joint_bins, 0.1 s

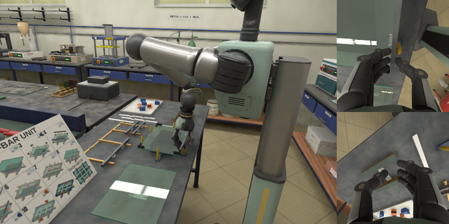R joints 109 71 -122 122 -76 -2 65, 406 -375 987, -1 0 -100, 29 96 -1, 20, tips 0 -20 145, 23 18 146, 0 18 146, -23 18 147. L joints 102 0 -122 132 -61 -12 -133, 284 37 935, 5 5 -100, -98 -18 -6, 8, tips 0 14 145, 23 -12 147, 0 -12 147, -23 -13 146. Torso joints 827. Base. Camera -39 895 1456, 40 -84 -36, -90 -44 3

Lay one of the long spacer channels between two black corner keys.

128 128 128 128 128 128 128 41 128 128 128 128 128 128 128 128 128 128 128 128 128 128 128 128 128 128 128 0 128 131 128 128 130 128 128 126 128 128 129 128 128 128 128 128
